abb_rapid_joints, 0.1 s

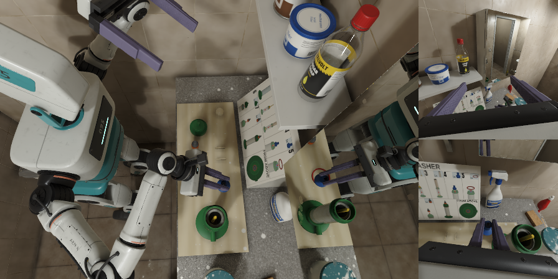R joints 108 39 -82 111 -112 90 72, 563 -151 248, 69 -2 -72, -4 -100 0, 21. L joints 137 16 -47 76 75 -98 -129, 422 28 669, 85 -43 -32, -38 -90 19, 128. Torso joints 368. Base. Camera 497 -325 1048, 1 38 -93, 100 6 3
T_ROB_R: MoveAbsJ [108.2,39.1,-82.4,110.6,-111.9,89.9,72.0], vmax, fine, tool0;
T_ROB_R: g_MoveTo 20.7;
T_ROB_L: MoveAbsJ [136.8,16.1,-46.8,76.2,74.9,-98.5,-128.6], vmax, fine, tool0;
T_ROB_L: g_MoveTo 128.0;
Set_torso [367.8];
Set_base [0.0,0.0,0.0];

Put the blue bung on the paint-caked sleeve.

T_ROB_R: MoveAbsJ [112.8,37.0,-79.1,104.8,-107.2,93.5,67.4], vmax, fine, tool0;
T_ROB_R: g_MoveTo 0.0;
T_ROB_L: MoveAbsJ [136.8,16.1,-46.8,76.2,75.0,-98.5,-128.6], vmax, fine, tool0;
Set_base [-0.2,0.0,0.0];
